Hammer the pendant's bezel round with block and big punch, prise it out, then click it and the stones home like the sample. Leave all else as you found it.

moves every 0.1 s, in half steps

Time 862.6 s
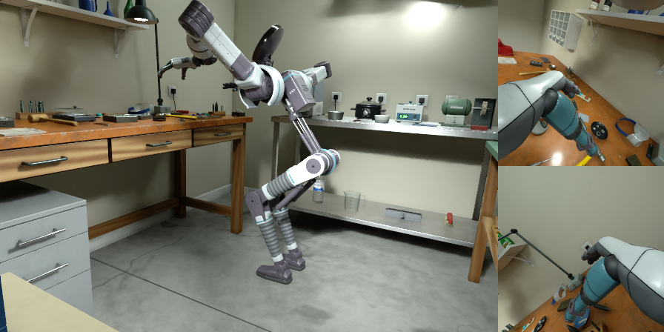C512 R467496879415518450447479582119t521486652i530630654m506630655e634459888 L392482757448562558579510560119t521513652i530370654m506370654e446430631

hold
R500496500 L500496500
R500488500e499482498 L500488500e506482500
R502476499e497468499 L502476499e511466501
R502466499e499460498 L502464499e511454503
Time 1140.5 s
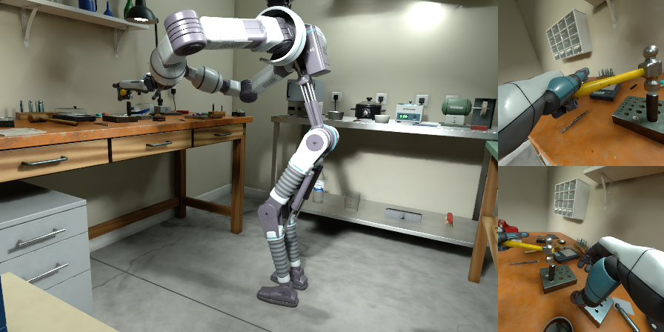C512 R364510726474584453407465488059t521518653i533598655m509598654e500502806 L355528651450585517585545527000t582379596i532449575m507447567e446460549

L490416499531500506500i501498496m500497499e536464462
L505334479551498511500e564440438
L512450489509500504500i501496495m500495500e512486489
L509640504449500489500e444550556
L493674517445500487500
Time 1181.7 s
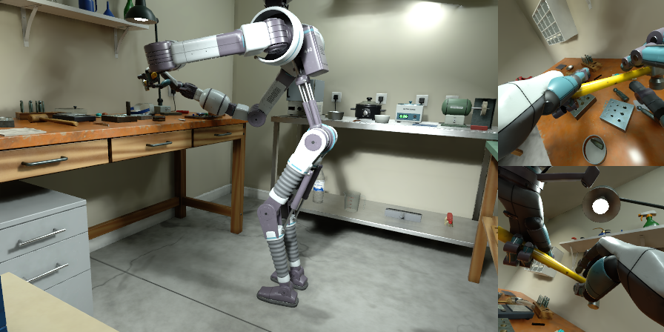C512 R358492754418531452466406499024t521537652i533580654m509581654e517536782 L371504722478597507585516551000t584381597i532450576m508447565e411470619

Rt500499501
R502500499t500498501
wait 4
R500500500
R499500498
R497500499
R497500499
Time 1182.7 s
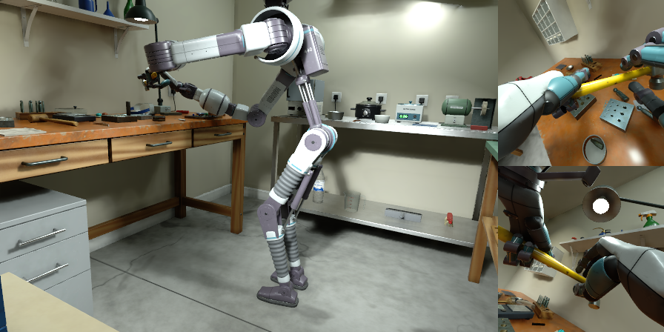C512 R358492753418531452466406499025t521535653i533581654m509581654e517536782 L371504722478597507585516551000t584381597i532450576m508447565e411470619

R499500498
hold
Rt500504500i500498500m500497500
Rt500505500i500496500m500496500
Rt500505500m500496500
Rt500504500i500496500m500495500
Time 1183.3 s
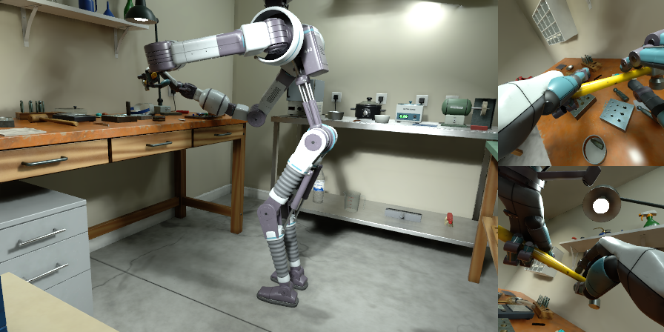C512 R358492753418531452466406499018t521540653i533578654m509578654e517536782 L371504722478597507585516551000t584381597i532450576m508447565e411470619

Rt500504500i500496500m500495500
Rt500504500i500496500m500501500
Rt500506498i500498499m500497498
Rt502518494i499493497m499491496
Rt503529488i498486495m499485494
Rt504532486i497484494m498483493
Rt504532486
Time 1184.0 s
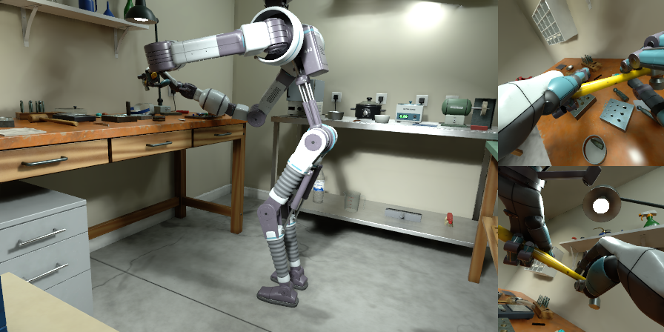C512 R358492753418531452466406499011t521544653i533575654m508575654e517536782 L371504722478597506585516551000t584381597i532450576m508447565e411470619

R500500500
Ri498484494
Rm500483492
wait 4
Li500498498m499499501
Li499494522m499500527
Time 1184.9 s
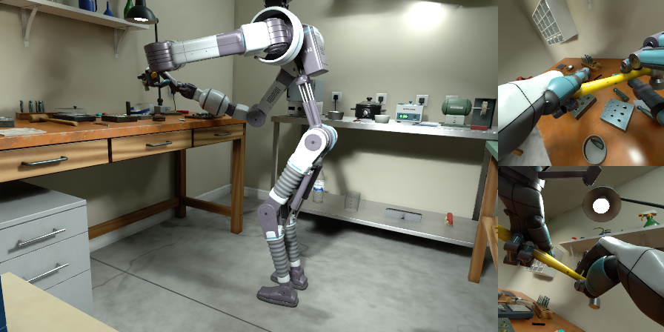C512 R358492753418531452466406499010t522544653i533575654m510575654e517536781 L371504722478597506585516551000t584381597i532450576m508447566e411470619

Li500469547m499479557
L502498499i502452548m500451561
Li502453529m500450541
Li501477508m500473514
Li500493501m500487504
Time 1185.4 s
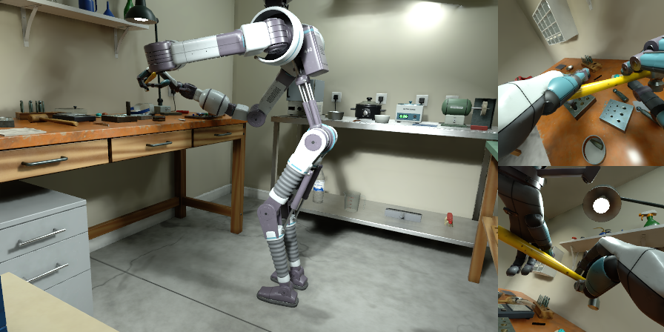C512 R358493753418531452466406499010t522543653i533574654m510574654e517537781 L371504722477597508585516551000t583382598i533400630m507401636e411470618

hold
hold
L503498501m500499500
hold
L504496503
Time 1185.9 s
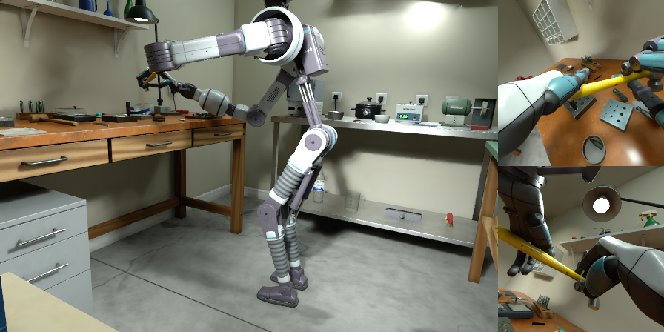C512 R358493753418531452466406499010t522543653i533574654m510574654e517536781 L371503722477597508584515551000t583382598i533400630m507395637e411470619

L505496502
Ri498486495m498485494 L505496502
L504498500
L503498501
L503496501
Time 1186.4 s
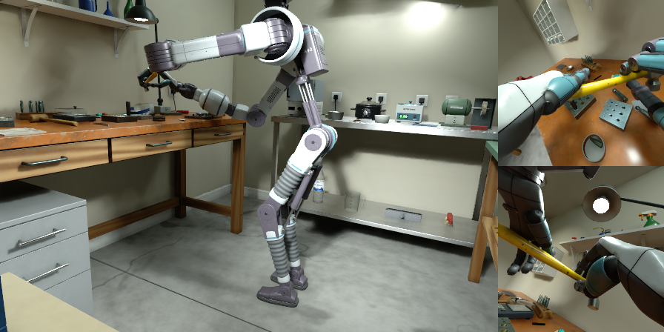C512 R358493753418531452466406499010t522543653i533574654m509574654e517536781 L372503722477597508585515551000t583382598i533400630m507395637e411470619

L505496502
L504494500e498490501
L501492497e496480497
L497484495e494472494
L498480492e494470494
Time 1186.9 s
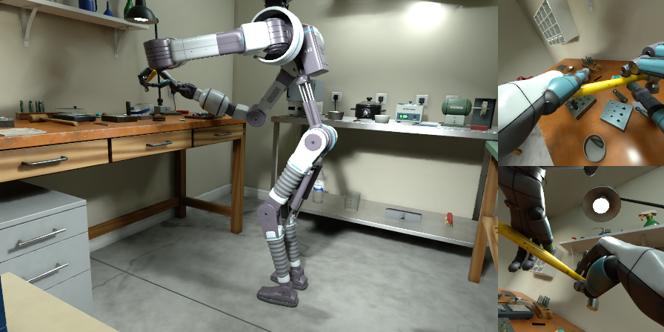C512 R358493753418531452465406499010t522543653i533574654m509573654e517537781 L373501722477597508584516551000t583382598i533400630m507395637e410466619

L497470490e495462491
L495462491e494450489
L499454489e493434488
R502498499 L502446487e495422487
L506436485e499426485
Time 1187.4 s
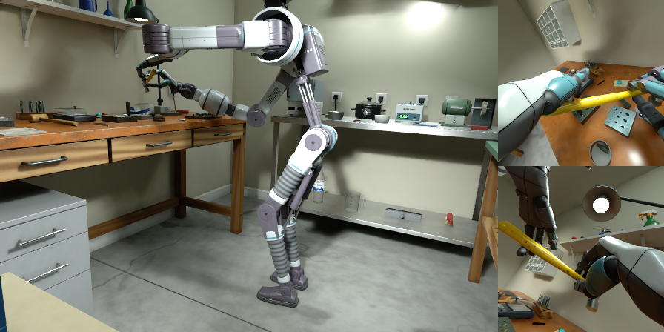C512 R358493753418531452465406499010t523543653i533574654m509573654e517537782 L372490719477597508584516551000t583382598i533400630m507395637e409451615

Rt502533486m499487494 L508434482501504502500e502446478
R504504503502498499500 L504448470501510502500
R504504507506496494500 L497466456504516503500
R507502512511494492500 L486484441507522505500
R511508517516492487500 L481506428508528507500e542508377
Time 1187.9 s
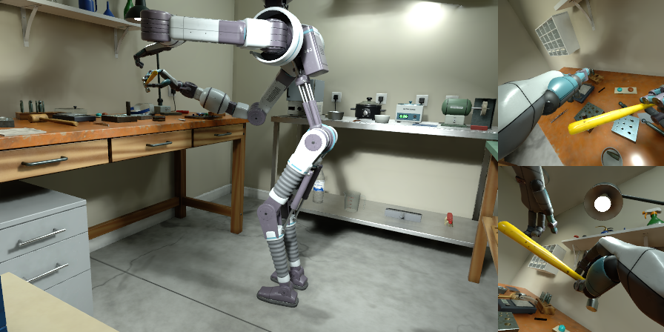C512 R359493755420536451462408495010t523543653i533574654m509573654e517533788 L372478710475596513589517542000t583382598i533400630m507395637e412444600

R516514521520488482500e513438594 L478518418509532509500e557512359
R519512526523486480500 L476520415512534509500e570514354
R521520530526486477500 L474526416512536509500e581516357
R519520531526486477500 L473524417512536509500e589512367
R518518529526486477500t501533486 L473524414512534509500e595508377
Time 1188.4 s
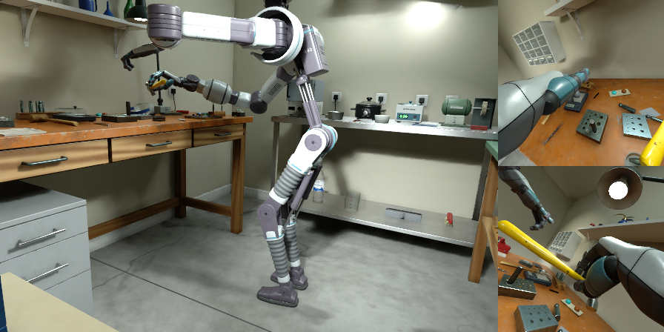C512 R364500762435560453448420471010t523543653i533574654m509573654e519516811 L365483689474592529596523513000t583382598i533400630m507395637e431447564

R517522527526484477500 L472524415512534509500e598504387
R517518527524484478500 L472524415512534509500e594500405
R517518527524486478500 L472524415512534509500e591494416
R519522526526486477500 L475526420512532509500
R517518527526486477500 L475518429511528508500
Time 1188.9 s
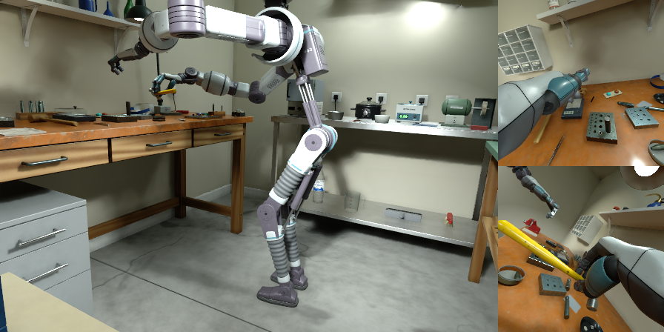C512 R370507769456582462438442447010t522543653i533574654m509573654e516500821 L358489668478587545594531485000t583382598i533400630m507395637e454446541

R517518527526484477500 L479514445510522506500
R517520527526484477500 L486512462506514503500
R516520525526486477500 L490508478504508503500
R516520525526486477500
R518520524526486477500
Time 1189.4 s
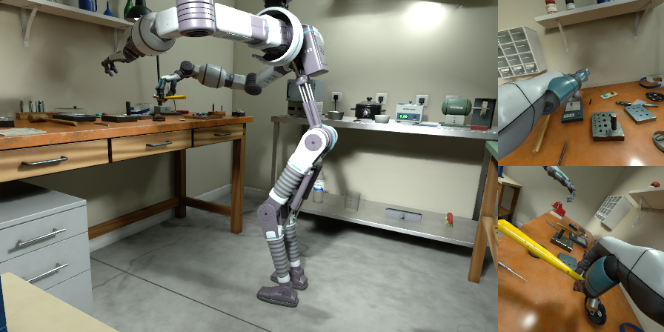C512 R375514777480596479438471427010t522543653i533574654m509573654e509488823 L355492659481584551590536475000t583382598i533400630m507395637e461446536

R517522523524486478500e470454498
R516524521522488479500 L502500499
R512530518520490482500
R509540513516492487500
R507548508510494492500
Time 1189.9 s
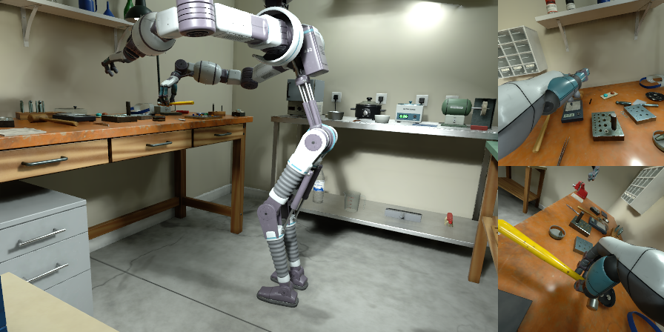C512 R380523783498600497443497418010t522543653i533574654m509574654e503480821 L355492659481584551590536475000t583382598i533400630m507395637e461446536

R504550503504496495500
R501550502504498498500t501533486m499486493
R500538500
R502524499
R502512499
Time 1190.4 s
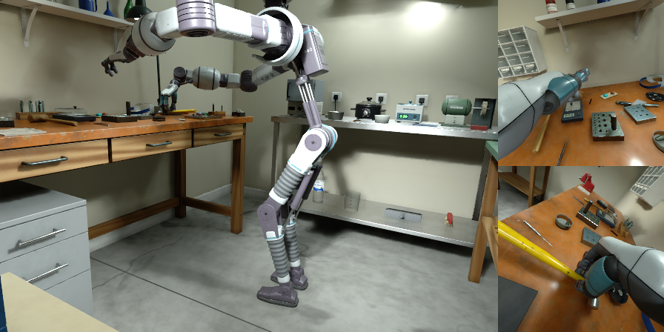C512 R381535784501600499445500417010t521543653i533574654m510574655e502485819 L355492659481584551590536475000t583382598i533400630m507395637e461446536

hold
hold
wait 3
R500496500 L500502500
hold
hold
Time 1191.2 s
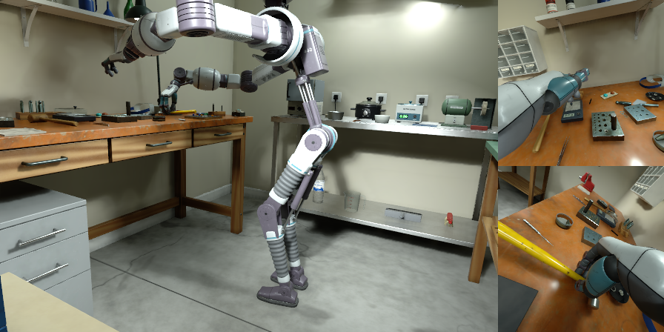C512 R380536784501600499445500417010t521543653i533574654m509574655e502485819 L355492659481584551590536475000t583382598i533400630m507395637e461446536

Rt502532486m498484492
hold
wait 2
R500502500
R500506500
R500508500
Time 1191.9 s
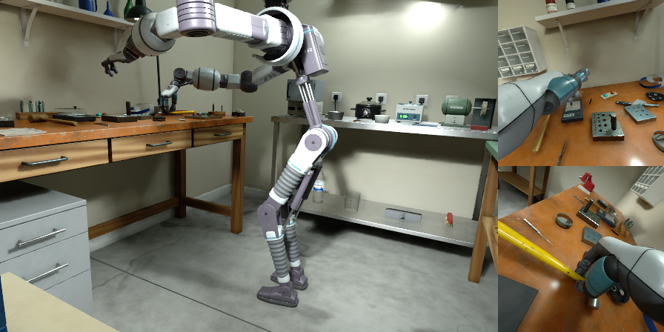C512 R380537784501600499445500417010t521543653i533574654m508574654e502486819 L355492659481584551590536475000t583382598i533400630m507395637e461446536

R500506500e502496504
R502506499e502496504
R502504499
R500504500
R500504500
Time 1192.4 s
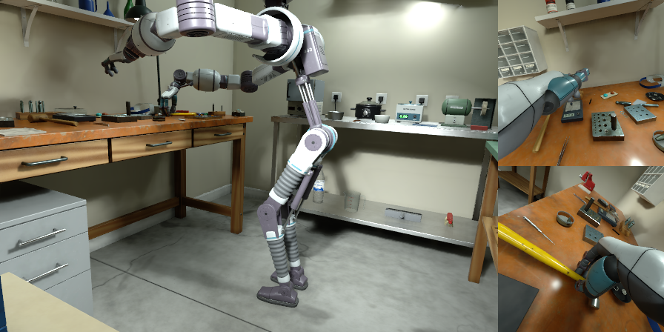C512 R380539784500600499445500417010t521543653i533574654m508574654e502486819 L355492659481584551590536475000t583382598i533400630m507395637e461446536

R500504500
R500504500
R500504500500502500500
R500504500
R500504500
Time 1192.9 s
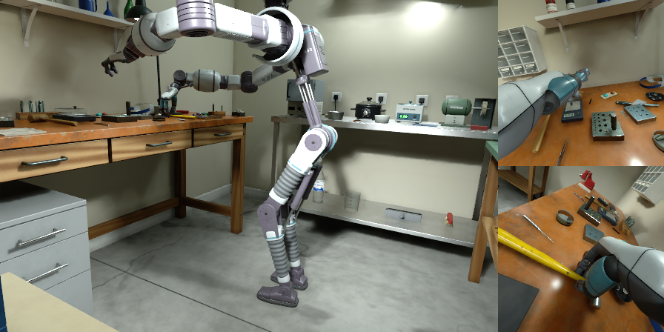C512 R380540784500600500444500417010t520544653i533574654m508575654e502486819 L355492659481584551590536475000t583382598i533400630m507395637e461446536

R500504500
R501504502
L500500500
hold
R500500500
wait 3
L500500500
hold
Rt503530488
Rt501515495i499493498m500492497
Rt499500500i500501500m500499500
Rt500499500m500501500
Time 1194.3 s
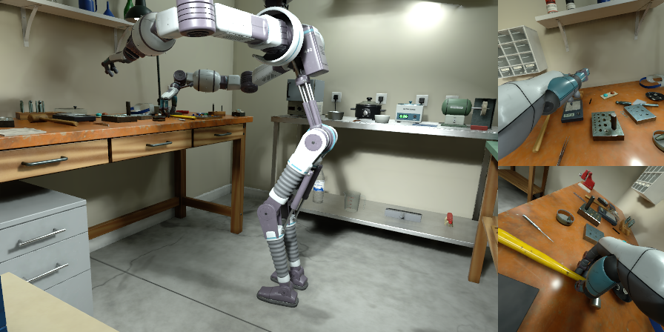C512 R380540784500600500444500417012t520542653i533575654m509575654e502486819 L355492659481584551590536475000t583382598i533400630m507395637e461446536

hold
Rt500500499i500501500m500501500
R500500500t500499500i500502500m500501500
Rt500495500i500506500m500505500
Rt501491500i500507500m500509499
Rt501492500m500506500
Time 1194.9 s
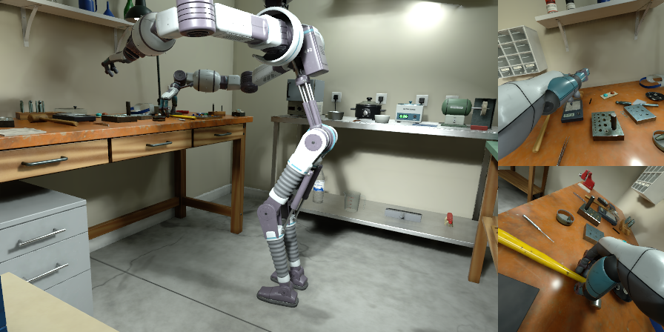C512 R380540784500600500444500417025t520536653i533581654m509582654e502486819 L355492659481584551590536475000t583382598i533400630m507395637e461446536

Rt501496500i500501500m500502500
hold
Rm500499500
hold
R500502500
hold
R500500500
hold
Rt500501500
R500494500
R500488500t500499501i500502500m500501500
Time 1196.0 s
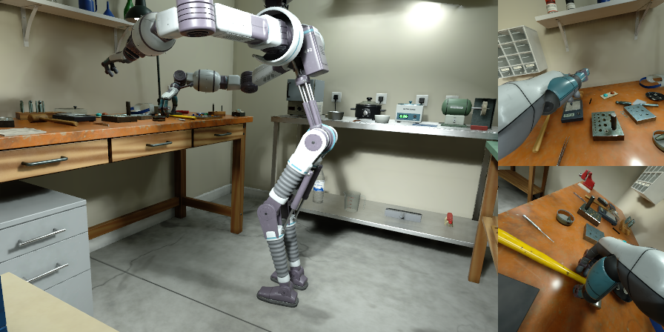C512 R380540784500600500444500417030t521533653i533582654m509583654e502486819 L355492659481584551590536475000t583382598i533400630m507395637e461446536

R500474500t500495500i500506500m500505500
R500462500t500495500
R501454502
R501452502
R500460500
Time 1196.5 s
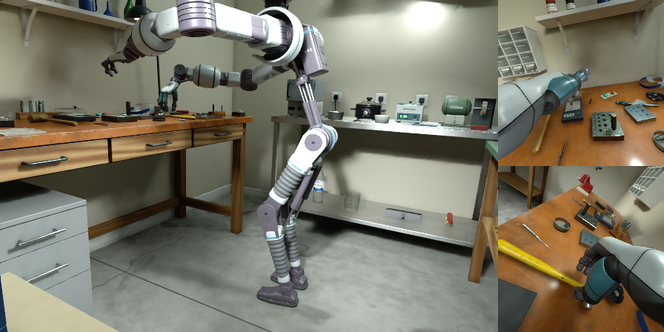C512 R381530784500600500444500417040t521528653i533588654m509588654e502482820 L355492659481584551590536475000t583382598i533400630m507395637e461446536

R500470500
R500482500
hold
hold
hold
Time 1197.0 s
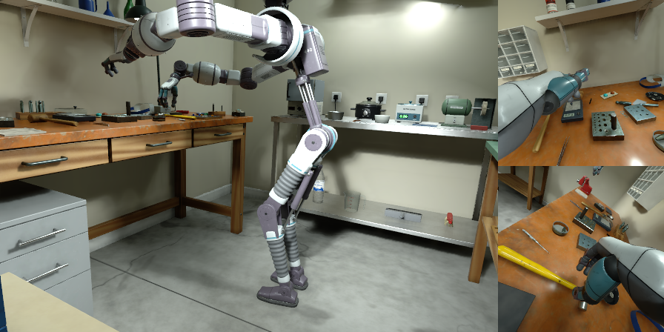C512 R380525784500600500444500417040t521528653i533588654m509588654e502481821 L355492659481584551590536475000t583382598i533400630m507395637e461446536

hold
hold
R500504500
hold
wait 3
Lt511514508i499496509m500506499
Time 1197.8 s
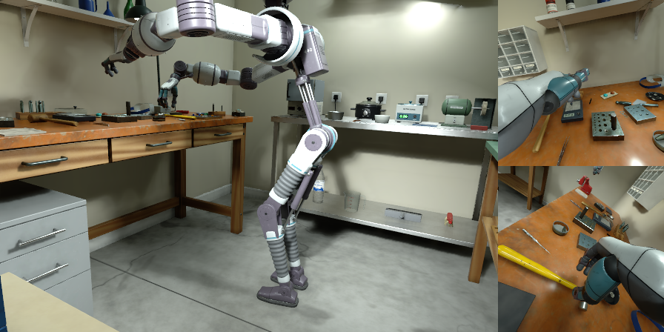C512 R380526784500600500444500417040t521528653i533588654m509588654e502481821 L355492659481584551590536475000t584382599i533399630m507395637e461446536

Lt514547530i495487520m499524494
Lt491583549i492477521m500542473
Lt444604544i492481512m501538465
Lt429585523i494492503m502522471
Lt453548503i496496499
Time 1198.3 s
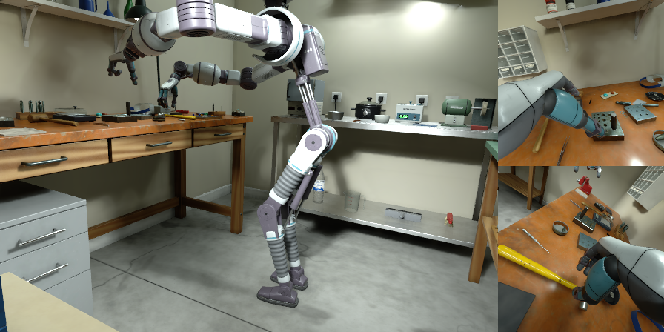C512 R380526784500600500444500417040t521528653i533588654m509588654e502481821 L355492659481584551590536475073t536502655i523374654m508443600e461446536

Lt483521496m501503492
Lt490507497m500502494
Lt492503499
Lm500501498
Rt500496501i500505502m500496498
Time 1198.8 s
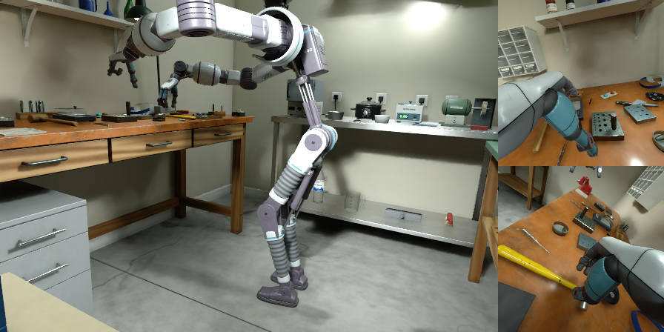C512 R380526784500600500444500417040t521528653i533589654m509588654e502481821 L355492659481584551590536475085t522514652i521371652m508445593e461446536

Rt500484502i497518503m499481486
Rt500471501i495531501m498471466
Rt500466498i491531497m500473449
Rt500474497i492521496m500489460
Ri494510496m501496481
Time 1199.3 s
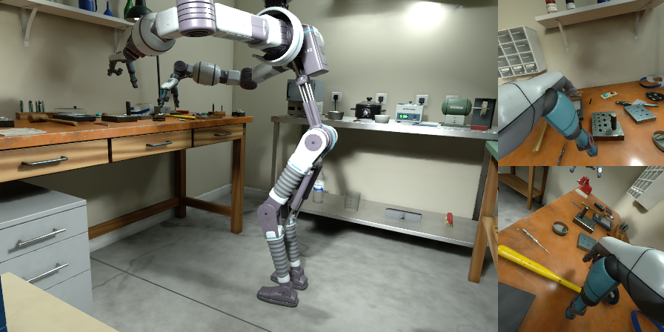C512 R380526784500600500444500417083t521488652i524628654m508555599e502481821 L355492659481584551590536475085t522514652i521371652m509445593e461446536

Rm501499492
Ri499502499m501499495
hold
hold
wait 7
R493498492497502499500t500507502i499498501 L495504507500500496500t499498500i500509502
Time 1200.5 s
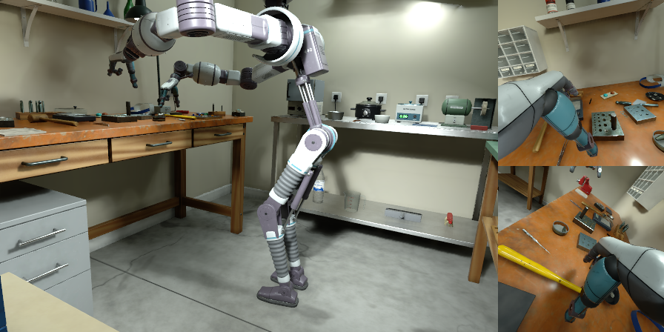C512 R380526784500600500444500417084t521486652i522626654m509554593e502481821 L355492659481584551590536475085t522514652i521371652m509445593e461446536

R488496482495506498500t500511502i499494501 L491508516500500491500t499495501i500512502
R477492467490512494500t500513501i499491500e481494486 L482514530499498487500t500492501i500514501
R466488455486518492500t500512500i500491500 L476520540498498480500t500491501i500511500
R458484443484522491500t500510500i500491500 L470526553499498473500t500490500i500510500
R454488434480526488500t500509500i500491500 L467532561500496470500t500490500i500510500
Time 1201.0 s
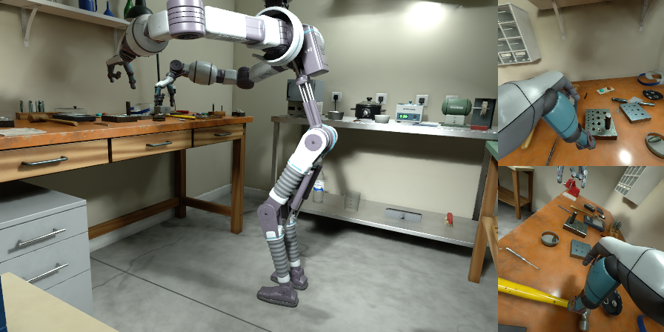C512 R374523773506599489434495425060t521504653i521613655m509554593e495480815 L351497668494586551595520476064t521502653i521390654m509445593e450448544

R453484430478528489500t500510500i500490500 L471532564499496473500t500490500i500511500
R453482430478528489500t500510500i500489500e467502465 L475536559498498476500t500489500i500511500
R453482430478528489500t500510500i500489500e467500465 L484540550499498482500t500489500i500511500
R454482429478526489500t500509500i500489500e469502464 L494542542500498488500t500489500i500505500
R454482429478526489500t500509500i501490500e471504464 L499540532t500489500i500504500
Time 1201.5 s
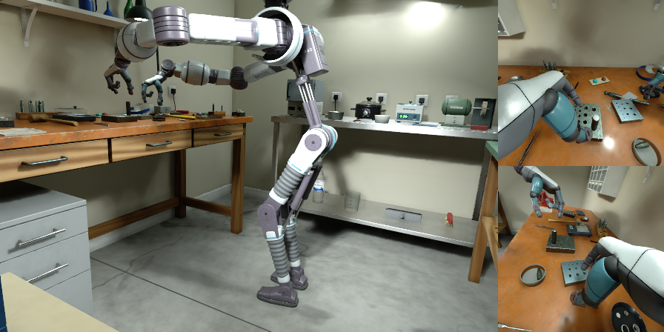C512 R361518753512593466416491446036t521519653i521596655m509554593e486481805 L346507683511585551598500478039t521485653i521406654m509446593e436452559

R453480430479528491500t500509500i501490500e473504463 L501532522t500496500i500500501
R454482429479528491500t500509500i501489500e475504463 L503524514t501491499i502513498m500500498
R455484431478528489500t500510500i500494500 L503516510t500501500i500501500m500501500
R455486431478528489500t500503500i500495500 L503508505500500500500t500498500i500499500m500500501
R454486429478528489500t500504500i500498500 Lt499499501i499495501m500500501
